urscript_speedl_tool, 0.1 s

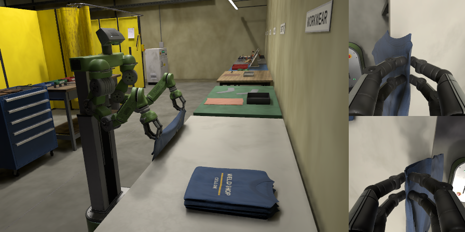R -122 508 1374, 36 93 -9, -90 37 23, 0, tips 18 -6 147, 18 11 147, -18 10 147, -18 -6 147. L 31 508 1952, 36 93 -9, 90 -37 -23, 1, tips 18 9 147, 18 -8 146, -18 -8 146, -18 8 147. Base. Camera 1448, -1 28 96, 100 5 0

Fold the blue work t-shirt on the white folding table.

speedl(in_tool([-0.001, 0.002, -0.004, 0.00, 0.00, 0.00]), a=5) # right
rq_move(255) # right
set_thumb([0.000, 0.000, 0.000]) # right
set_index([0.000, 0.000, 0.000]) # right
set_middle([0.000, 0.000, 0.000]) # right
set_ring([0.000, 0.000, 0.000]) # right
speedl(in_tool([0.002, -0.003, -0.003, 0.00, 0.00, 0.00]), a=5) # left
rq_move(254) # left
set_thumb([0.000, 0.000, 0.000]) # left
set_index([0.000, 0.000, 0.000]) # left
set_middle([0.000, 0.000, 0.000]) # left
set_ring([0.000, 0.000, 0.000]) # left
set_base([0.148, -0.003, 0.02])
